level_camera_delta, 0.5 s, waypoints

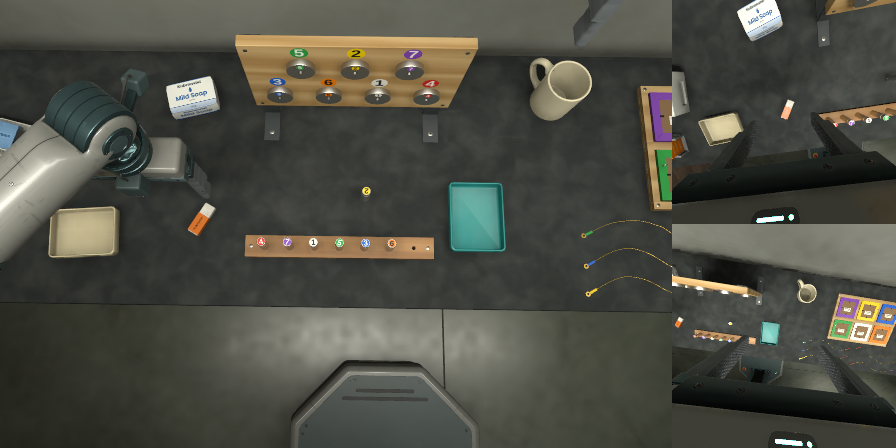R 327 470 299, 0 100 0, 100 0 -1, 128. L -263 763 211, 0 100 0, 100 0 -2, 98. Camera 928, 0 98 20, 100 0 0

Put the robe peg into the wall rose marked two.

R500500500 L628526510500499500480
